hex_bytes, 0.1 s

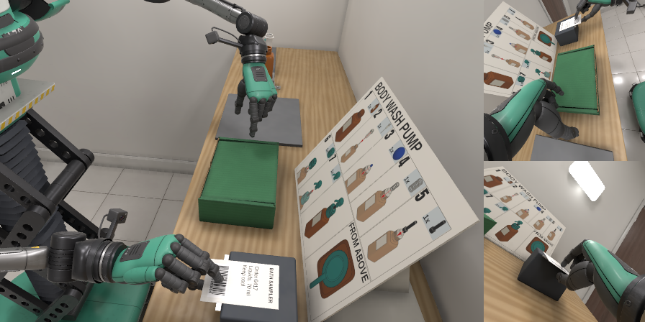R -32 458 319, 82 55 -17, 55 -84 -4, 5, tips 15 33 124, 15 62 126, 6 44 74, -10 40 66, -21 39 60. L 24 416 744, -18 98 6, -39 -13 91, 54, tips 15 0 124, 15 -94 125, 6 -44 74, -10 -40 66, -21 -39 59. Base. Camera 535, 2 59 81, 100 -4 0

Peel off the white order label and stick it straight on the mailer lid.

800800800800800800FCD7FC8157FF8008008008008008008008008008008008008008008008008008006EE800800800800800800800800800800800800800800800800800800
